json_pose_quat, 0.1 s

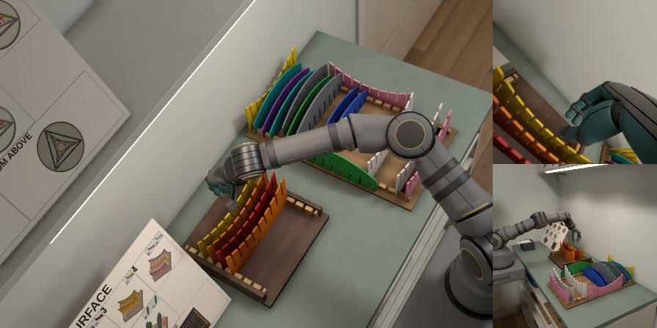R 627 97 160, -9 -3 -100, 100 0 -9, 13, tips 12 27 105, 18 52 106, 4 52 105. Base. Camera 10 623 1453, 40 -40 -83, -83 -55 -14
{"arm": {"position": [0.627, 0.097, 0.160], "rotation": [0.019, -0.708, -0.705, 0.043], "gripper": 0.013, "thumb": [0.012, 0.027, 0.105], "index": [0.018, 0.052, 0.106], "middle": [0.004, 0.052, 0.105]}, "base": [0.000, 0.000, 0.000]}

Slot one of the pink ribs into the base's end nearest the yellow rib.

{"arm": {"position": [0.613, 0.046, 0.169], "rotation": [0.018, -0.760, -0.649, 0.037], "gripper": 0.012}}
